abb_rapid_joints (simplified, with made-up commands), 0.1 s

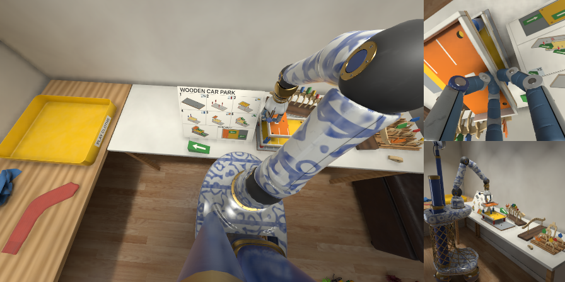R joints 35 12 24 128 -15 41 -34, 393 -98 197, 0 -9 -100, 83 56 -5, 0, tips 0 -5 145, 10 6 146, -6 2 145. Torso joints 524. Base. Camera -1 155 785, 40 3 -92, 7 -100 0
MoveAbsJ [34.7,12.2,23.9,127.7,-15.3,41.1,-34.1], v10, fine, tool0;
g_MoveTo 0.0;
Set_thumb [0.0,-5.5,145.3];
Set_index [9.7,6.2,145.7];
Set_middle [-5.5,2.4,145.4];
Set_torso [524.3];
Set_base [0.0,0.0,0.0];

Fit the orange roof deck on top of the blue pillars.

MoveAbsJ [37.4,13.6,27.0,128.6,-17.5,39.1,-31.4], v150, fine, tool0;
g_MoveTo 35.7;
Set_thumb [0.0,21.1,125.5];
Set_index [-22.9,-13.8,115.8];
Set_middle [26.3,-15.5,113.6];
Set_base [0.0,0.2,0.0];
